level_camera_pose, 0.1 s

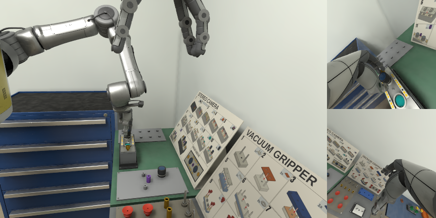R -10 11 340, 0 100 0, 98 0 19, 104, tips 9 -10 133, 25 112 135, 7 113 135, -11 113 131. L -150 401 851, 0 100 0, 4 0 -100, 41, tips 14 -22 134, 26 -79 136, 7 -78 135, -11 -44 67. Base. Camera 509, 1 32 95, 100 -4 0
R498503335500600500598500519104t500500500i500500500m500500500r500500500 L463600463500600500504500400041t500500500i500500500m500500500r500500500 B500500500

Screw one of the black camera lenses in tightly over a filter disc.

R497503335 L463600463500600500504500400040t501500500i500500499r500501503
